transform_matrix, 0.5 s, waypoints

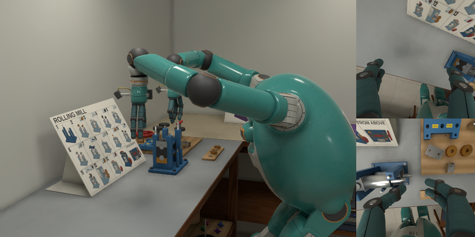R 453 -154 983, 0 -3 -100, -26 -97 3, 38, tips 0 -28 145, 12 27 146, -12 27 146. L 536 230 1030, 0 0 -100, 0 -100 0, 126, tips 0 75 145, 12 -74 147, -12 -74 147. Base. Camera 313 1592 1369, 7 -97 -22, -100 -7 -1
right matrix: 0.967 -0.255 0.002 0.453 -0.255 -0.966 -0.034 -0.154 0.011 0.032 -0.999 0.983; gripper: 0.038; thumb: 0.000 -0.028 0.145; index: 0.012 0.027 0.146; middle: -0.012 0.027 0.146
left matrix: 1.000 0.000 0.000 0.536 0.000 -1.000 -0.001 0.230 0.000 0.001 -1.000 1.030; gripper: 0.126; thumb: 0.000 0.075 0.145; index: 0.012 -0.074 0.147; middle: -0.012 -0.074 0.147
base: 0.000 0.000 0.000

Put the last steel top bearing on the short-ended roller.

right matrix: 0.965 -0.263 -0.007 0.424 -0.263 -0.964 -0.043 -0.282 0.005 0.044 -0.999 0.937
left matrix: 1.000 0.000 0.000 0.536 0.000 -1.000 0.000 0.230 0.000 0.000 -1.000 1.029
